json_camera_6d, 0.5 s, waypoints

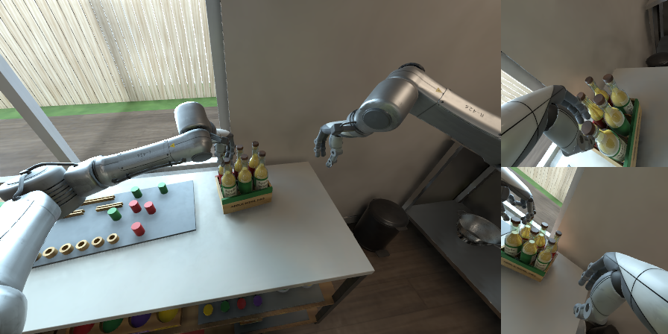R 226 -28 581, 0 76 65, -17 -64 75, 35, tips 14 25 134, 26 76 136, 7 77 135, -11 44 71. L -88 -28 688, 1 74 67, -37 63 -68, 30, tips 15 -27 134, 26 -74 136, 7 -74 135, -11 -43 71. Base. Camera 1488, 0 -76 -65
{"right": {"position": [0.226, -0.028, 0.581], "rotation": [-0.986, 0.105, -0.129, -0.167, -0.641, 0.749], "gripper": 0.035, "thumb": [0.014, 0.025, 0.134], "index": [0.026, 0.076, 0.136], "middle": [0.007, 0.077, 0.135], "ring": [-0.011, 0.044, 0.071]}, "left": {"position": [-0.088, -0.028, 0.688], "rotation": [0.927, 0.243, -0.286, -0.375, 0.628, -0.682], "gripper": 0.030, "thumb": [0.015, -0.027, 0.134], "index": [0.026, -0.074, 0.136], "middle": [0.007, -0.074, 0.135], "ring": [-0.011, -0.043, 0.071]}, "base": [0.000, 0.000, 0.000]}

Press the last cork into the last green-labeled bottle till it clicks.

{"right": {"position": [0.226, -0.028, 0.581], "rotation": [-0.986, 0.106, -0.128, -0.167, -0.641, 0.750], "gripper": 0.035, "thumb": [0.014, 0.025, 0.134], "index": [0.026, 0.076, 0.136], "middle": [0.007, 0.077, 0.135], "ring": [-0.011, 0.044, 0.071]}, "left": {"position": [-0.088, -0.028, 0.689], "rotation": [0.927, 0.242, -0.286, -0.375, 0.628, -0.682], "gripper": 0.020, "thumb": [0.016, -0.032, 0.134], "index": [0.026, -0.068, 0.136], "middle": [0.007, -0.069, 0.135], "ring": [-0.011, -0.043, 0.071]}, "base": [0.000, 0.000, 0.000]}
